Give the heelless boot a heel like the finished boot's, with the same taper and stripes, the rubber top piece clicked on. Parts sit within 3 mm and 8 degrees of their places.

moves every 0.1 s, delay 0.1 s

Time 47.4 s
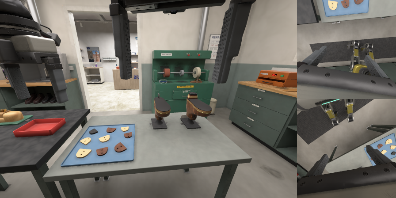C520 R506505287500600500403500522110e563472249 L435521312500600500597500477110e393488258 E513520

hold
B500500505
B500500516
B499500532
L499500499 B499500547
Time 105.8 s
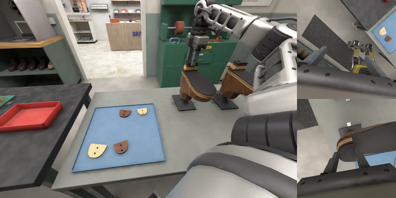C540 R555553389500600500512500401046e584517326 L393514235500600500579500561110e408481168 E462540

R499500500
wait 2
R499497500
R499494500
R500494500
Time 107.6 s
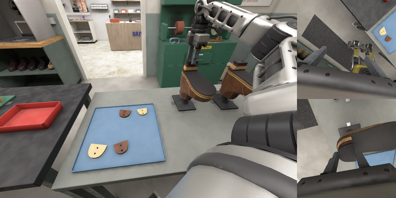C540 R555552389500600500512500401046e583516326 L393514235500600500579500561110e408481168 E462540

R500506500
hold
R500502500500500500512
hold
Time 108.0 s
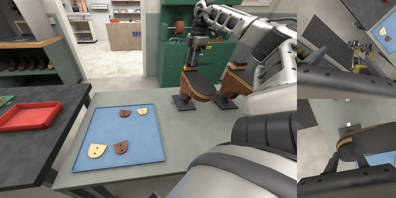C540 R555554389500600500512500401048e584517326 L393514235500600500579500561110e408481168 E462540

hold
hold
R500499500
R500491500
R500485500
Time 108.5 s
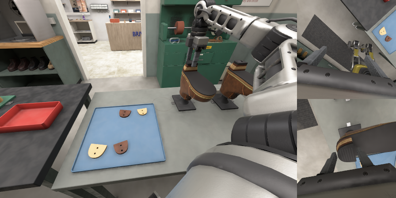C540 R555554389500600500512500401058e584517326 L393514235500600500579500561110e408481168 E462540

R500487502
R500494504
R500498504
hold
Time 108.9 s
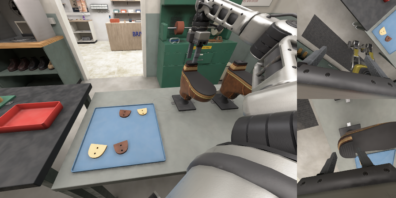C540 R555549390500600500512500401058e582515327 L393514235500600500579500561110e408481168 E462540

hold
R500500500500500500460
R500500500500500500460
R500500500500500500474
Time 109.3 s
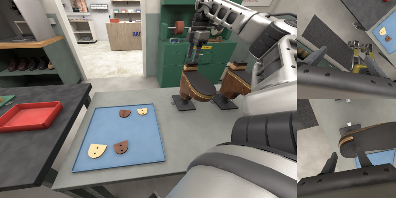C540 R555549390500600500512500401040e582515327 L393514235500600500579500561110e408481168 E462540

hold
hold
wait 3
R500503500
R500507500e503499497
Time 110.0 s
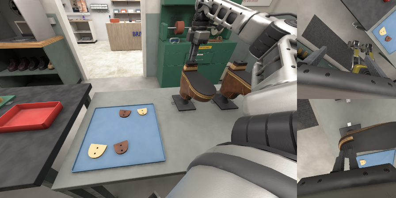C540 R555549390500600500512500401014e582515327 L393514235500600500579500561110e408481168 E462540

R500510500
R500511500
R500513500
R501517500
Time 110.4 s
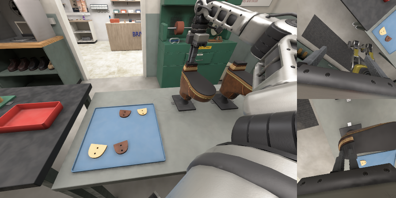C540 R555551391500600501512501401014e583515327 L393514235500600500579500561110e408481168 E462540

R500520500
R500522500
R501523500
hold
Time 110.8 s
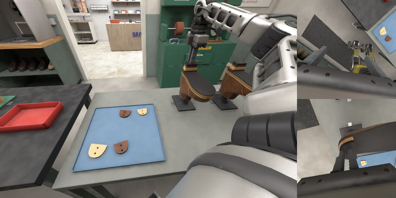C539 R555552391500600501512501401013e583516327 L393515235500600501579500561110e408481169 E462540

hold
R500515500
R500507500
R500500500
R500495499
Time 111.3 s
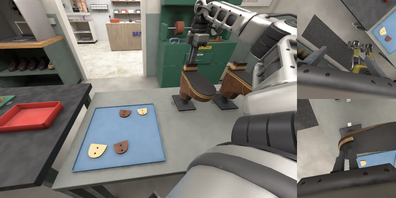C540 R555551390500600500512500401014e582515326 L393514235500600500579500561110e408481168 E462540

R500494498
R501496496500500500540
R501499497500500500540
R501500499500500500538
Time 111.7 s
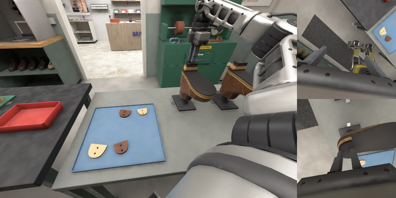C540 R555550389500600500512500401038e583515326 L393514235500600500579500561110e408481168 E462540

R500500500
R500501500
R500506500
R500510500
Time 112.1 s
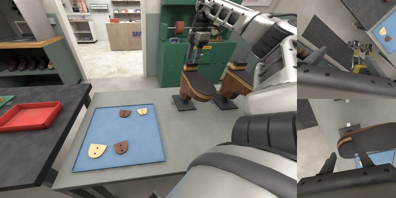C540 R555551389500600500512500401061e583516326 L393514235500600500579500561110e408481168 E462540

R500509500
R500505500
hold
R500501500
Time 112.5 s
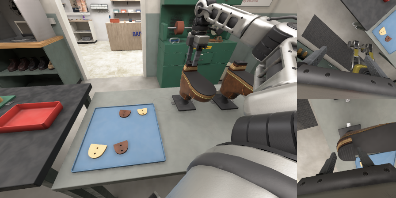C540 R555553389500600500512500401061e584517326 L393514235500600500579500561110e408481168 E462540

R500501500500500500460
R500500500500500500460
R500500500500500500460
R500500499500500500490
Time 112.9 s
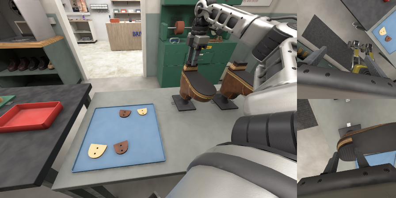C540 R555553389500600500512500401046e584517326 L393514235500600500579500561110e408481168 E462540

R500500499500500500490
R500498499500500500490
R500497499
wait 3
R500497499500500500516
hold
hold
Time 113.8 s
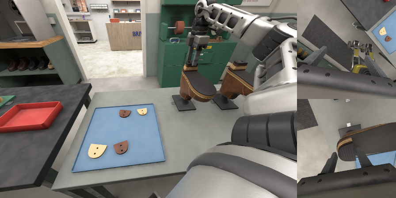C540 R555553389500600500512500401062e584517325 L393514235500600500579500561110e408481168 E462540

hold
R500497501
R500491500
R500482499500500500540
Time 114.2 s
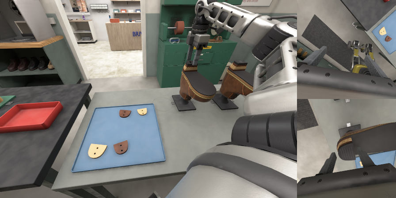C540 R555551389500600500512500401062e584516326 L393514235500600500579500561110e408481168 E462540

R499473498500500500540
R498465492500500500540
R498460483500499500518e500485495
R497460475e506479488
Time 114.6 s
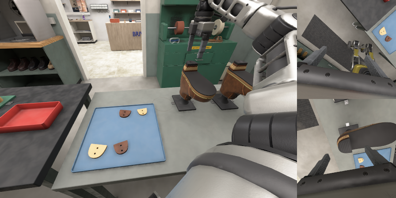C540 R555537385500600500512500401110e582511325 L393514235500600500579500561110e408481168 E462540

R497467469500500500500e512477482
R497478470e513481481
R498487476e511488485
R499493485e507493490
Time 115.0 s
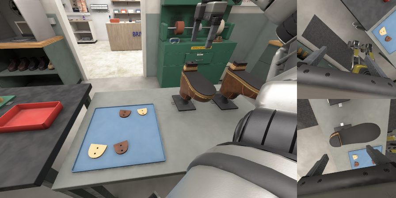C540 R554526374500600500512500401110e587503318 L393514235500600500579500561110e408481168 E462540

R499498493
R500500498
R500500500
hold
hold
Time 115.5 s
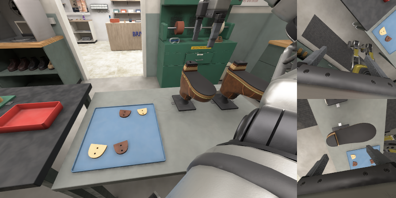C540 R553525372500600500512500401110e588502317 L393514235500600500579500561110e408481168 E462540

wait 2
R499499501
hold
R500500500
hold
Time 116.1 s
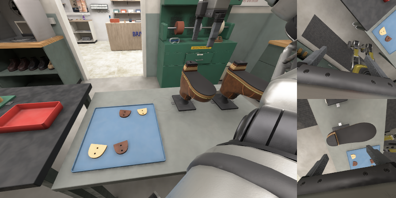C540 R553525372500600500512500401110e587502317 L393514235500600500579500561110e408481168 E462540

hold
hold
hold
hold
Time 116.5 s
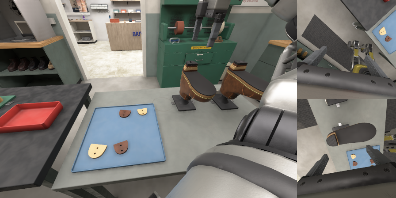C540 R553525372500600500512500401110e588502317 L393514235500600500579500561110e408481168 E462540

hold
hold
hold
hold
